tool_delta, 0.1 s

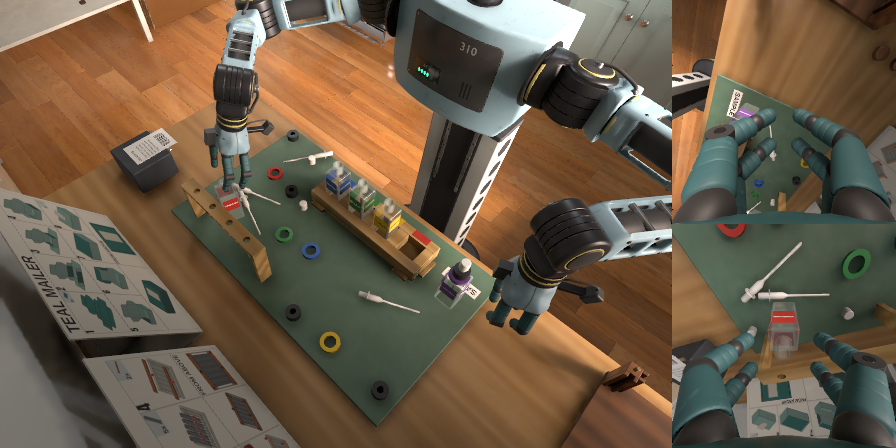R -236 703 618, -23 97 -12, 46 0 -89, 61, tips 19 -39 131, 19 38 131, -19 38 131, -19 -38 131. L 277 634 268, 0 100 0, -35 0 -94, 16, tips 19 17 131, 19 -16 131, -19 -16 131, -19 17 131. Base. Camera 1659, 0 83 56, 100 -1 0

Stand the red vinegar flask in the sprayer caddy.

R500499514500500500501t500500500i500500500m500500500r500500500 Lt500500499i500500500m500500500r500500500 B500500500
